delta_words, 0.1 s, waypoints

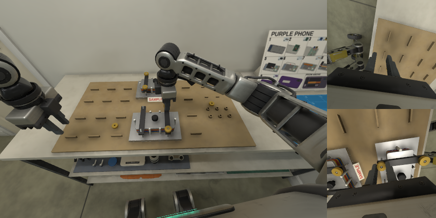R 13 384 346, 0 100 0, 12 0 -99, 23. L -332 341 214, 0 100 0, -3 0 100, 28. Base. Head -10 50. Camera 475, 0 77 64, 100 0 0

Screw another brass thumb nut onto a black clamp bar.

R left 1 up 1 cw 2 open 14 L down 1 B500500500 E501499
